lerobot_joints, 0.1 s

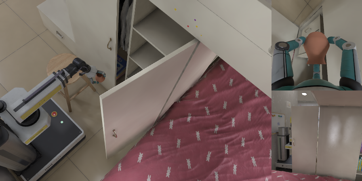R joints -1 12 14 -23 -67 -13, 612 -83 573, 39 -36 -85, 90 36 26, 66, tips 0 -42 146, 36 21 146, -35 19 147. Torso joints 301. Camera 64 -782 2356, 34 22 -91, 69 -72 9
{"j1.pos": -0.6, "j2.pos": 12.2, "j3.pos": 13.6, "j4.pos": -23.0, "j5.pos": -67.2, "j6.pos": -12.7, "grip.pos": 47, "thumb_x.pos": 0.0, "thumb_y.pos": -42.4, "thumb_z.pos": 146.3, "index_x.pos": 35.7, "index_y.pos": 20.7, "index_z.pos": 146.5, "middle_x.pos": -35.0, "middle_y.pos": 19.2, "middle_z.pos": 146.6, "t1.pos": 301.5}

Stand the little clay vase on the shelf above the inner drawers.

{"j1.pos": 6.1, "j2.pos": 21.8, "j3.pos": 23.2, "j4.pos": -18.4, "j5.pos": -62.8, "j6.pos": -24.8, "grip.pos": 36, "thumb_x.pos": 0.0, "thumb_y.pos": -31.6, "thumb_z.pos": 143.8, "index_x.pos": 22.1, "index_y.pos": 12.6, "index_z.pos": 142.8, "middle_x.pos": -21.2, "middle_y.pos": 10.7, "middle_z.pos": 143.3, "t1.pos": 300.5}
